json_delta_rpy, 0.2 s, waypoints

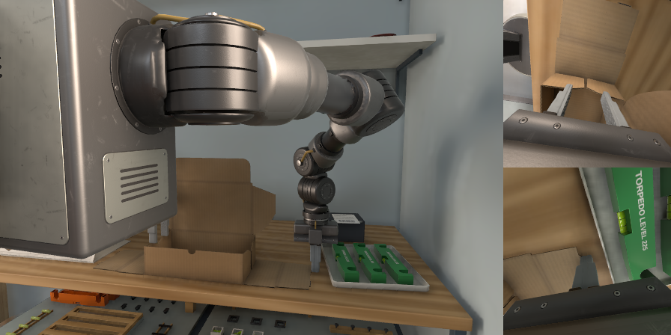R 567 -330 12, 0 -1 -100, 8 -100 1, 0. L 495 96 82, 1 0 -100, 100 7 1, 54. Base. Camera -276 -411 365, 95 29 -10, 29 -96 0

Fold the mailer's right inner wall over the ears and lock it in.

{"right": {"position": {"x": 2.0, "y": 8.1, "z": 1.8}, "rotation": {"roll": 0.6, "pitch": 0.2, "yaw": 0.3}}, "left": {"position": {"x": 2.6, "y": 1.5, "z": -11.1}, "rotation": {"roll": -0.1, "pitch": 0.6, "yaw": 0.0}, "grip": 0.50}}
